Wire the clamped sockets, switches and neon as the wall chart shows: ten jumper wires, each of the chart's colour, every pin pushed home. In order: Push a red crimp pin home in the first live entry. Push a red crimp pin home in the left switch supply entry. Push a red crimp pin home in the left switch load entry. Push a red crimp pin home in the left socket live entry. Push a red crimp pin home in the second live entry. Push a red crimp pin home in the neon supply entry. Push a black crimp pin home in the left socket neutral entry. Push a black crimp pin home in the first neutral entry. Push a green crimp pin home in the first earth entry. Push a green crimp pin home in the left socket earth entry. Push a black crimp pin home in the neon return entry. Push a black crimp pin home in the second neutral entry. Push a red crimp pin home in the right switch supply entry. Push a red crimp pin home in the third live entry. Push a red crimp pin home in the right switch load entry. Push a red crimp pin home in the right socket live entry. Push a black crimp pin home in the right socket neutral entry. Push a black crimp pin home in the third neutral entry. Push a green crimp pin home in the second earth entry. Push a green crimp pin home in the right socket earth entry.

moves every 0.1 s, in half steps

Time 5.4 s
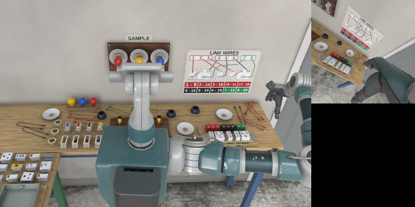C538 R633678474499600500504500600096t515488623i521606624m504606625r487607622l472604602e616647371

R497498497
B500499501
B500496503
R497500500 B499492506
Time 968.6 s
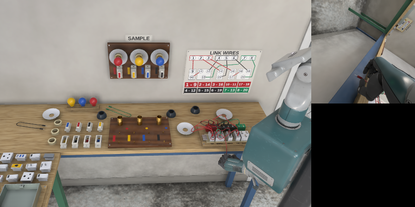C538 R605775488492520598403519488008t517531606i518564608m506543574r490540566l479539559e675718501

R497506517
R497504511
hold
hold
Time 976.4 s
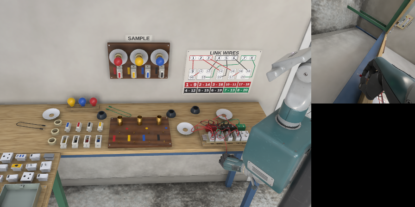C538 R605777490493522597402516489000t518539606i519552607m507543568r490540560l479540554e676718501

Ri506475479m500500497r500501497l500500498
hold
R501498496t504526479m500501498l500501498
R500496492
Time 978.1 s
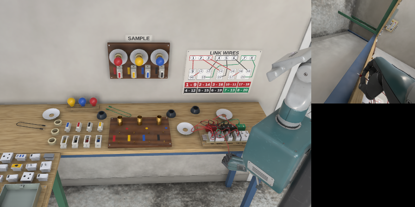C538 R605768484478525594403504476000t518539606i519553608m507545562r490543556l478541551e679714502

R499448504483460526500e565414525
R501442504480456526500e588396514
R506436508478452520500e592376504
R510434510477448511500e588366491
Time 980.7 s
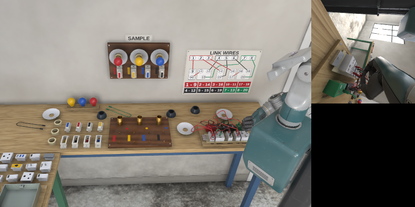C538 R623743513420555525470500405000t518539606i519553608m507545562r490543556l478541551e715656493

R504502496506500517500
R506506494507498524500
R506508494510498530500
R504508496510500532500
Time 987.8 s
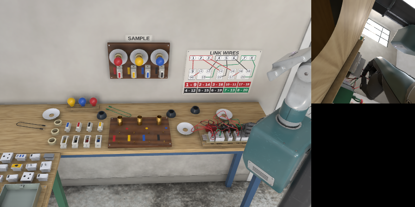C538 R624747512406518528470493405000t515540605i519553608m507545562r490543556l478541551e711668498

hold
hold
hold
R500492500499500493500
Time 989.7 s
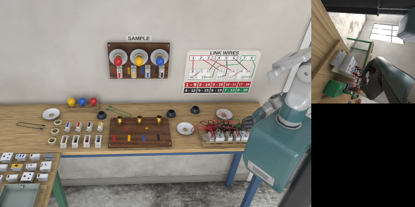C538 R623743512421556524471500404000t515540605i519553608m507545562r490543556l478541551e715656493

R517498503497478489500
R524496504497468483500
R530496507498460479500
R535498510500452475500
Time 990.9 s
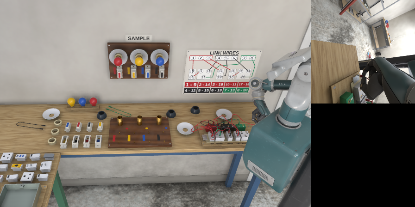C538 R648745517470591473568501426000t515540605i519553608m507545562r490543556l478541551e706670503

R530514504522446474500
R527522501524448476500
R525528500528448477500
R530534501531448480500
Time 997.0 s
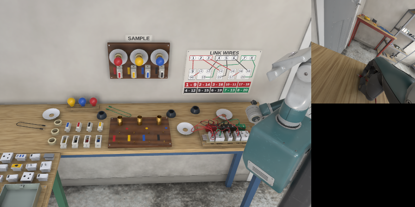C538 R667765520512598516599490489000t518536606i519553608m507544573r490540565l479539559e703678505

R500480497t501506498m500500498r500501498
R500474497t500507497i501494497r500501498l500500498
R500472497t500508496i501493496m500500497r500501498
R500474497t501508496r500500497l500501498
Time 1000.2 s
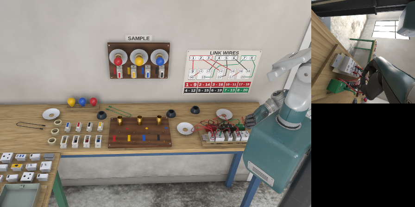C538 R626741514427561530462501407000t517538606i519552608m507544565r490542558l479541552e717653489

R477512492504520516500
R486506494t504524483m500501499r499501499l500500499
Rt503521486i504480485m500501498r499501498
Rt503517490i504484489m500501497l500501498
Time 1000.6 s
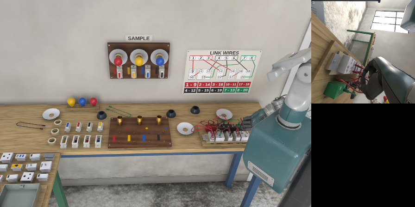C538 R623742513426556538454500411000t517538606i519552609m507545564r490543557l478541552e717654489

Rt502514492i503486490r500501498l500501499
hold
hold
hold
hold
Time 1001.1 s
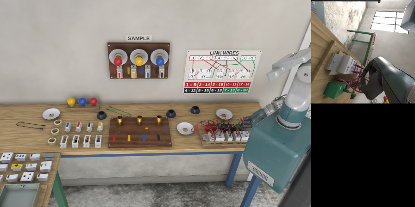C538 R623742513426556538454500411000t517538607i519552609m507545562r490544555l478542550e717654489

R501500496504500507500
R504504496507500516500
R506506494510500524500
R506508491513500530500
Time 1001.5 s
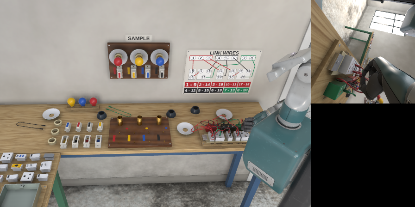C538 R624743513420544541454499411000t517538607i519552609m507545562r490544555l478542550e718656489

R507510493513500532500
R506512494514500531500
R504514496511502525500
R503512494507502518500
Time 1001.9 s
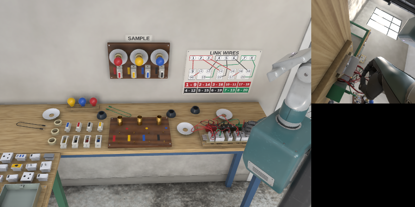C538 R625744512414524544454497411000t517538607i519552609m507545562r490544555l478542550e716661492

R501512496506500511500
R500510497
R500506497501500501500
hold
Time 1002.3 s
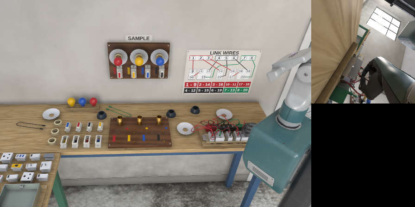C538 R625746512413518545454497411000t517538607i519552609m507545562r490544555l478542550e714663494

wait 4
R497502497
R497504497
R499508499
R499508499
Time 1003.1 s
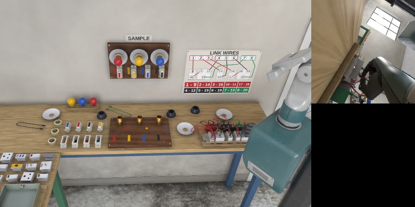C538 R625747512413519545454497411000t517538607i519552609m507545562r490544555l478542550e714664495

hold
R500504497500500500500t503517489i504483487m500500501r500500501
Rt504520487i505481485
Rt504522485i505479483
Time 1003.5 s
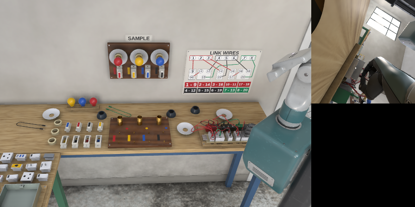C538 R625747512412518545454496411000t517538607i519552609m507545562r490544556l478542551e713665495

Rt505526481i506476479
R499504499499500501500t505528478i507474476
R499506499
R499506499499500501500
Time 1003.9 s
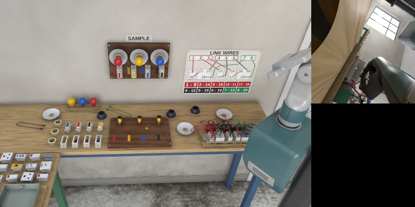C538 R625748512412518544454495411000t516539607i519553609m507545563r490544556l478542551e713665496

hold
hold
R499504499497500500500
hold
R499506499
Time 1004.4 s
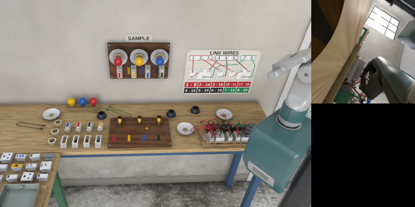C538 R625748512412518544454494411000t516539607i519553609m507545563r490544556l478542551e713665496

R499508499
hold
hold
R499504499
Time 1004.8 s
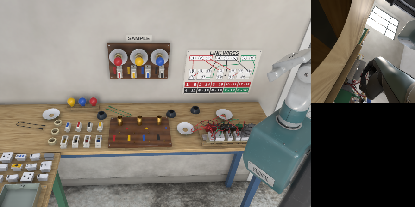C538 R625748512412518544454494411000t516539607i519553609m507545563r490544556l478542551e713666496

R499502499497500497500t504521485i505480483m500500502r500499501l501499502
R497498497493500487500t503508494i502493493m499499506r500498505l501499503
R497496497487498476500t502498499i500504498m499497508r500498506l501497506
R499492499481496465500t501497500i499506499m500499508r500499504l501498506
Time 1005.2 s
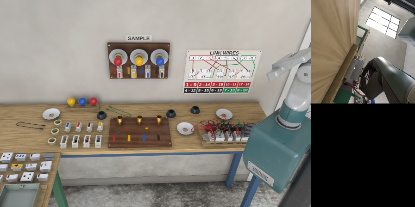C538 R625748512413525543454494411000t517538606i519554609m506544567r490542559l479541553e714663494

R499488499476496454500t501496500i499506499m500500506r500500502
R497486500473498448500i499504500m500500502r500500502l500500503
R496486501473498445500t500499500i500501500m500500502e500466497
R494488503471496444500i500499501r500500502e489472514
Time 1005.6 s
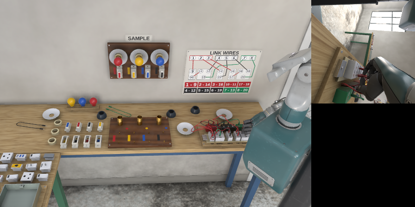C538 R625747512429563532454494411002t518535606i518560607m506543573r490541564l479539559e716656491

R493492501471496444500r500500502e479488527
R493494501470496442500i500499500e478512531
R493492501468498441500r500499501
R494494503471498441500r500499501
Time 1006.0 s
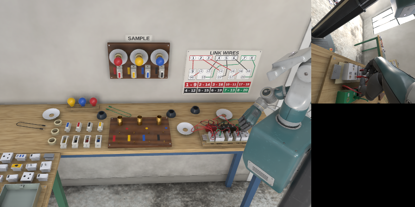C538 R625747512461591513455493411001t518535606i518559608m506543574r490541565l479539559e712658497

R494496503474498446500
R497498503480500455500
R499498501486500466500
R499498499490500479500
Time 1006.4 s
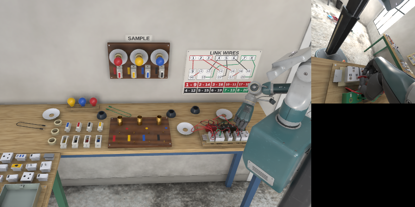C538 R626747512493600498454495411001t518535606i518559608m506543574r490540566l479539559e706673503

R499500496496500490500
R499500496
hold
Rm499501500
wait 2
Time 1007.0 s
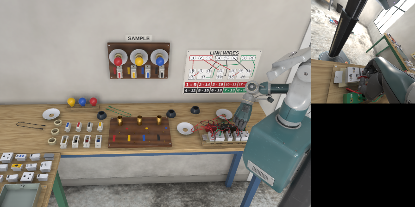C538 R626747512497600496454495411001t518535606i518559608m506544574r490540566l479539559e705675504

R500502497t500504500i500496500
R501504496i501495500m501500500
R501504496i501495500
Rt500502500i501495500
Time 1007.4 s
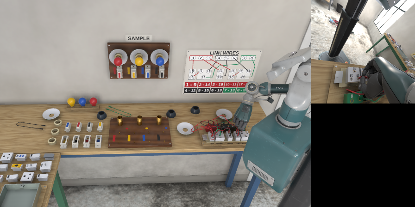C538 R626747512497600496454495411000t518539606i519554608m506544574r490540566l479539559e705675504

Rt500503500i500496500
Ri500496499
R501504499t500504500i500495499
R500508497t501505497i501495497
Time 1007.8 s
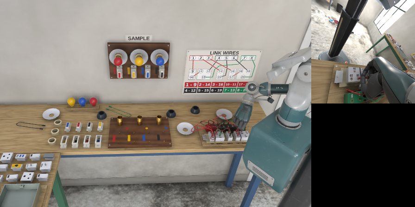C538 R626747512497600496454495411000t517539607i519552608m507544574r490540566l479539559e705675504

R500518497t502516490i503485490m500500498r500500497l500500498
R500526497t504525481i505478481m500500497
R500532497t505527479i506476479m500500497r500500497l501500497
R501538496m500500497r500500497
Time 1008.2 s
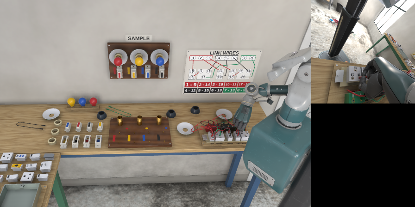C538 R626750512497600496454495411000t518540605i520551605m507544571r490540563l479539557e704677504

R500534497i505476481m500500497r500500497l501501498
R503528497t504525482i505477483m500500497r500500497l500500498
Rm500500497r500500497l500500498
Rm500500497l500500498
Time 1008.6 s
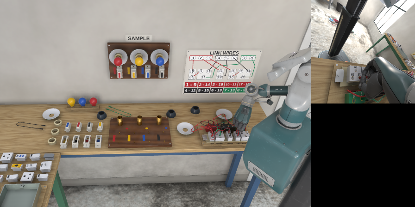C538 R626750512497600496454495411000t518541604i520551605m507544567r490540560l479540554e704677504

Rm500500497r500501497l500501498
Rm500500497l500501498
Rm500500497l500501498
Rm500501498r499501499
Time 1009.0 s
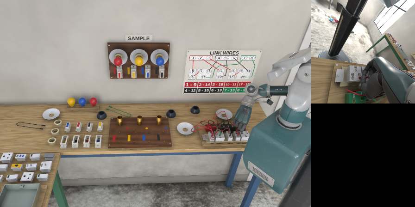C538 R626750512497600496454495411000t518541604i520551605m507544564r490541557l478541552e704677504

R501530499l500501499
Rr500501499
Rr500502499
hold
hold
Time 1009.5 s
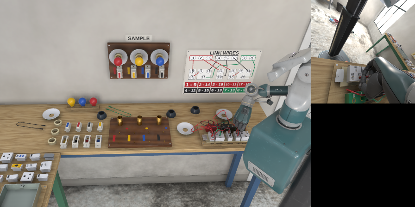C538 R626750512497600496454495411000t518541604i520551605m507545563r490543556l478542551e704677504

hold
R503516497
R503502497
R501496499
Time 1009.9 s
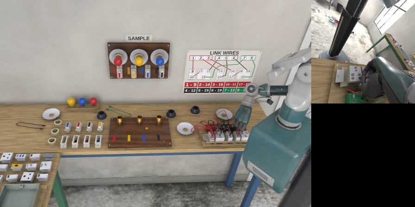C538 R626750512497600496454495411000t518541605i520551606m507545563r490543556l478542551e704677504

R499492499
Rt504525480i506476481
Rt505526479i506476480
Rt505526478i506476479
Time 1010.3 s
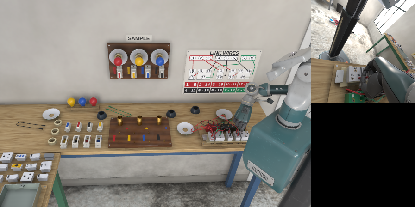C538 R626749512497600496454495411000t518541607i519551607m507545563r490543556l478542551e704676504

hold
R500500497
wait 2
Rt503519485i504483486m500500502r500499502l500499501
Rt501505496i501497496m499499507r500499503l501499503
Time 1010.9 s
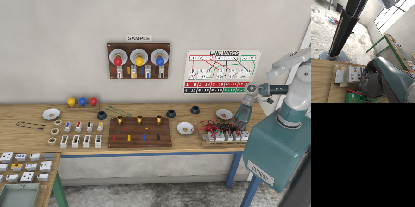C538 R626749512497600496454495411000t518541607i519551607m507545563r490543556l478542551e704676504

Rt500493500i499509500r500498508l501497506
Rt500492500i499510500m500499508r500499505l501498507
Rt500491501i498510501
Rt500496501i499504501m500499504r500500502
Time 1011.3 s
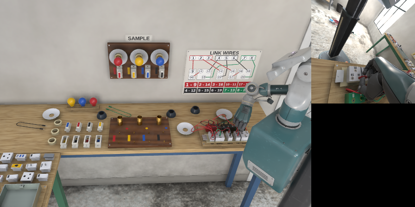C538 R626749512497600496454495411004t518533606i518561607m506544572r490541563l479539558e704676504

Rt500499500m500500503r500500502l500500501
R500496497i500499500
R500484497r500499501
R499470496i500499500r500499501
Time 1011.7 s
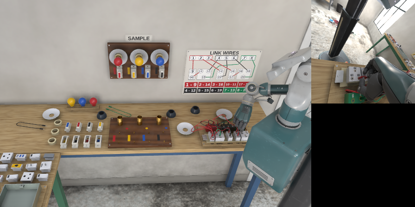C538 R626748512497600495454495411006t518532606i518562608m507544575r490541565l479539559e705676504

R496454496501502499500
R496442496500502497500m500500499r500500501
R494440494500504497500
R491446494
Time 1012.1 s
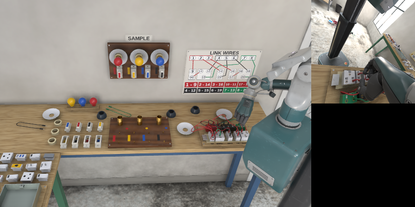C538 R626737511498600496453496412005t518532606i518562608m507544574r490540566l479539559e706672503

R493458493500502497500
R494470494500502497500
hold
R499496499
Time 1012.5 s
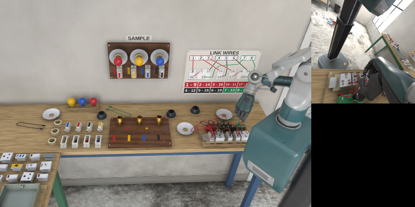C538 R625730511500600496451497413005t518532606i518561608m507544574r490540566l479539559e706670503

hold
hold
hold
R499482496
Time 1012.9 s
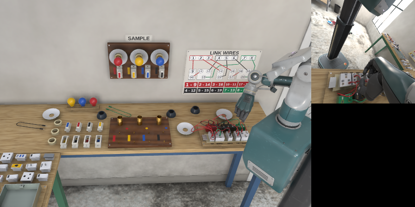C538 R625730511500600496451496413005t518532606i518561608m507544574r490540566l479539559e706671503

R496464496500502500500
R494446494501504499500
R490440493500506497500
R479446487500510494500
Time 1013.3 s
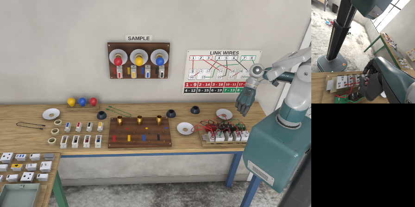C538 R623719510501600496448497414005t518532606i518561608m507544574r490540566l479539559e706669503

R470460485500514494500
R470480485500514494500
R476498487500512494500
R486504492500508497500
